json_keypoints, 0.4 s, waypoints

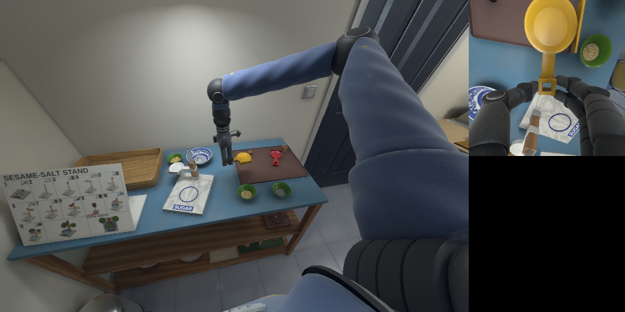R 733 -222 153, -1 -3 -100, -99 11 1, 26, tips 0 -24 176, 15 24 178, -15 24 177. Base. Head -22 40. Camera 137 -37 702, 71 -28 -65, -37 -93 0
{"arm": {"points": [734.5, -219.3, 273.4, 755.4, -225.0, 153.2, 710.2, -220.0, 153.7], "thumb": [0.0, -24.4, 175.9], "index": [15.2, 23.7, 177.8], "middle": [-15.2, 23.6, 177.4]}, "base": [0.0, 0.0, 0.000], "head": [-0.377, 0.695]}

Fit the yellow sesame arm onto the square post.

{"arm": {"points": [769.4, -103.2, 365.7, 780.8, -115.5, 245.9, 751.9, -104.0, 246.0], "thumb": [0.0, 1.2, 164.7], "index": [15.2, 1.9, 169.8], "middle": [-15.2, 2.8, 170.3]}}
